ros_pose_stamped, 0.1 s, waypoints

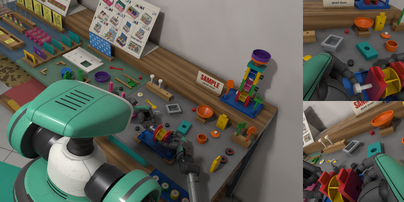R 527 -20 51, -1 93 -36, 100 1 -1, 35, tips 15 13 125, 15 82 125, 6 44 67, -10 42 60, -22 41 55. L 529 68 57, 0 -65 -76, -100 1 0, 9, tips 16 -29 124, 16 -61 126, 6 -45 62, -10 -43 56, -22 -42 51. Base. Camera -262 -451 1079, 61 41 -67, 63 -77 10
right_pose: {position: {x: 0.5271, y: -0.0197, z: 0.0510}, orientation: {x: -0.583, y: -0.583, z: -0.396, w: 0.404}}
right_gripper: {position: 0.0347}
right_thumb: {thumb_x: 0.0152, thumb_y: 0.0133, thumb_z: 0.1246}
right_index: {index_x: 0.0154, index_y: 0.0824, index_z: 0.1252}
right_middle: {middle_x: 0.0063, middle_y: 0.0436, middle_z: 0.0671}
right_ring: {ring_x: -0.0099, ring_y: 0.0416, ring_z: 0.0596}
right_little: {little_x: -0.0215, little_y: 0.0405, little_z: 0.0546}
left_pose: {position: {x: 0.5293, y: 0.0682, z: 0.0571}, orientation: {x: 0.662, y: -0.666, z: 0.244, w: 0.243}}
left_gripper: {position: 0.0089}
left_thumb: {thumb_x: 0.0157, thumb_y: -0.0294, thumb_z: 0.1241}
left_index: {index_x: 0.0161, index_y: -0.0611, index_z: 0.1258}
left_middle: {middle_x: 0.0063, middle_y: -0.0454, middle_z: 0.0624}
left_ring: {ring_x: -0.0104, ring_y: -0.0432, ring_z: 0.0561}
left_little: {little_x: -0.0221, little_y: -0.0418, little_z: 0.0509}
base: {forward: 0.0000, left: 0.0000, turn_left: 0.000}

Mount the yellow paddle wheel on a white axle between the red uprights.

right_pose: {position: {x: 0.5266, y: -0.0197, z: 0.0510}, orientation: {x: -0.586, y: -0.586, z: -0.391, w: 0.400}}
right_gripper: {position: 0.0210}
right_thumb: {thumb_x: 0.0147, thumb_y: 0.0172, thumb_z: 0.1243}
right_index: {index_x: 0.0153, index_y: 0.0782, index_z: 0.1258}
right_middle: {middle_x: 0.0063, middle_y: 0.0436, middle_z: 0.0670}
right_ring: {ring_x: -0.0099, ring_y: 0.0417, ring_z: 0.0593}
right_little: {little_x: -0.0214, little_y: 0.0402, little_z: 0.0551}
left_pose: {position: {x: 0.5284, y: 0.0619, z: 0.0572}, orientation: {x: 0.667, y: -0.664, z: 0.243, w: 0.236}}
left_gripper: {position: 0.0000}
left_thumb: {thumb_x: 0.0169, thumb_y: -0.0402, thumb_z: 0.1211}
left_index: {index_x: 0.0174, index_y: -0.0507, index_z: 0.1226}
left_middle: {middle_x: 0.0062, middle_y: -0.0454, middle_z: 0.0631}
left_ring: {ring_x: -0.0107, ring_y: -0.0426, ring_z: 0.0559}
left_little: {little_x: -0.0213, little_y: -0.0409, little_z: 0.0516}
base: {forward: 0.0001, left: -0.0001, turn_left: 0.000}
